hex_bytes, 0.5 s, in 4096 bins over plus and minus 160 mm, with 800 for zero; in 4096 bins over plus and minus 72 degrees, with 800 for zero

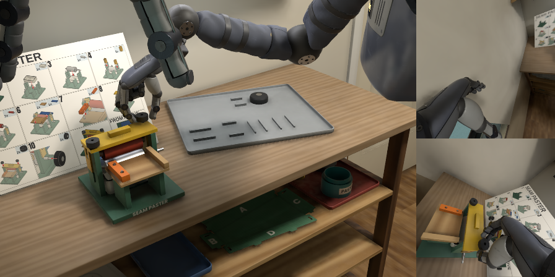R -165 466 963, 0 100 1, -98 1 -18, 28, tips 15 25 124, 23 68 126, 6 68 125, -10 41 60, -22 40 55. L -81 104 286, 0 100 0, 99 0 -12, 96, tips 15 12 123, 21 -106 124, 4 -106 125, -13 -107 122, -28 -104 102. Base. Camera 619, -2 48 88, 100 4 0

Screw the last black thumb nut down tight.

7F28008038027FB242B2780080080080080080080D81180180280881D7F980180E800800800800800800000800800800800800800800800800800800800800800800800800800
